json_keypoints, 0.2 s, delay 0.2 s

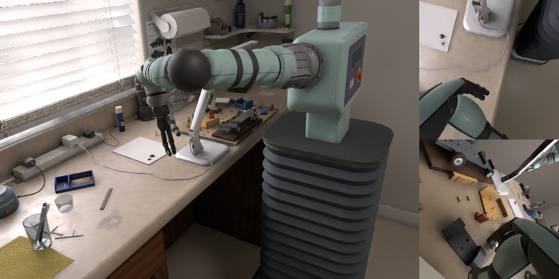R 570 -206 44, 18 6 -98, -27 96 0, 33, tips 13 8 104, 13 70 106, 5 37 63. L 300 398 171, -71 41 -57, -49 29 82, 81, tips 13 10 103, 18 -89 104, 3 -90 105. Base. Camera -273 1112 612, 49 -76 -43, -85 -52 -4
{"right": {"points": [547.5, -212.1, 161.3, 576.8, -230.9, 43.4, 562.6, -180.1, 43.6], "thumb": [13.0, 8.1, 104.5], "index": [13.0, 70.3, 105.7], "middle": [5.1, 36.6, 62.5]}, "left": {"points": [385.1, 348.7, 239.8, 274.9, 412.3, 212.8, 324.4, 383.4, 130.1], "thumb": [12.7, 10.3, 103.3], "index": [17.8, -89.0, 104.3], "middle": [3.4, -89.5, 105.2]}, "base": [0.0, 0.0, 0.000]}

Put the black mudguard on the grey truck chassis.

{"right": {"points": [546.9, -210.1, 140.7, 576.4, -229.1, 23.2, 562.8, -180.4, 22.8], "thumb": [13.0, 11.6, 104.5], "index": [13.0, 68.3, 105.7], "middle": [4.8, 36.6, 62.8]}, "left": {"points": [385.4, 348.8, 239.6, 275.2, 412.5, 212.6, 324.6, 383.6, 129.9]}, "base": [0.1, -0.1, 0.000]}
